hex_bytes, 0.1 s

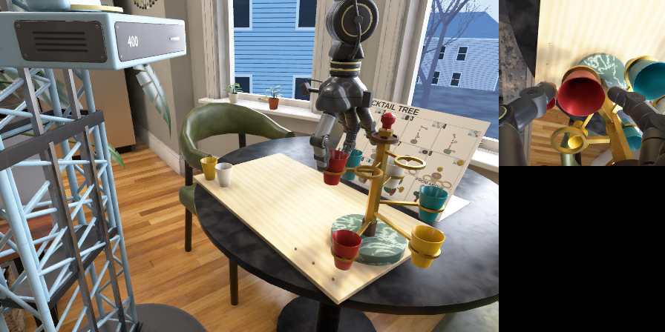R 192 274 668, 0 100 0, 72 0 70, 67, tips 0 -46 176, 30 124 158, 0 44 178, -30 124 158. Base. Camera 513, 0 41 91, 100 1 0

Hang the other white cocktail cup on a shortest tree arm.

8088027B98008008008DA800800800800800800800800800800800800800800800
